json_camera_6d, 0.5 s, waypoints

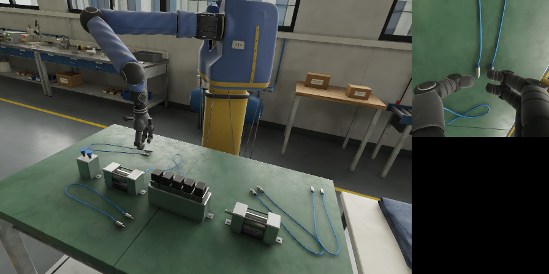R -303 37 1094, -5 83 56, 14 -54 83, 21, tips 0 -23 159, 15 21 160, -15 22 160. Base. Camera 1473, 8 -89 -46
{"arm": {"position": [-0.303, 0.037, 1.094], "rotation": [-0.988, -0.124, 0.088, 0.142, -0.544, 0.827], "gripper": 0.021, "thumb": [0.000, -0.023, 0.159], "index": [0.015, 0.021, 0.160], "middle": [-0.015, 0.022, 0.160]}, "base": [0.000, 0.000, 0.000]}

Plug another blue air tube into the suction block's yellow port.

{"arm": {"position": [-0.317, 0.093, 1.126], "rotation": [-0.991, -0.118, 0.065, 0.120, -0.552, 0.825], "gripper": 0.021, "thumb": [0.000, -0.022, 0.158], "index": [0.015, 0.022, 0.160], "middle": [-0.015, 0.022, 0.160]}, "base": [0.000, 0.000, 0.000]}
